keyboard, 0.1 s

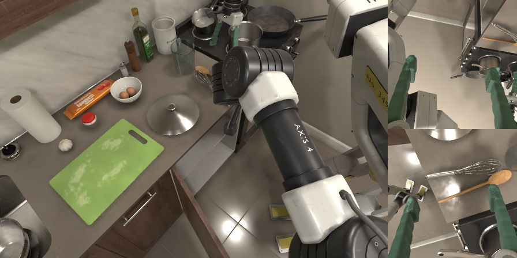R 89 651 849, -15 97 -18, -58 6 81, 124. L 153 515 453, 40 76 51, -77 -2 63, 124. Camera 1622, -4 82 57, 100 5 0

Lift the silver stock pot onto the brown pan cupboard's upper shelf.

R> d1 f7 s5 k1 q2 j1 L> a4 f5 w2 q3 l3
